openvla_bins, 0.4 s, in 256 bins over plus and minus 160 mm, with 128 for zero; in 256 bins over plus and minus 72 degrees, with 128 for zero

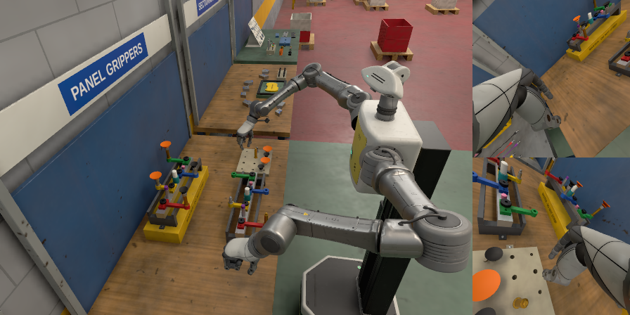R 55 -64 1795, 5 81 59, -79 39 -47, 14, tips 15 29 134, 17 73 135, 6 47 79, -11 44 71. L 14 324 920, 5 81 58, 92 19 -34, 26, tips 14 -21 134, 16 -80 136, 7 -47 80, -11 -44 71. Base. Camera 1134, -5 -81 -58

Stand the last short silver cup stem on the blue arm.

167 111 187 127 125 126 35 128 128 128 128 128 128 128 128 128 128 128 128 128 128 128 128 128 128 65 128 128 128 128 128 128 128 128 128 128 128 128 128 128 128
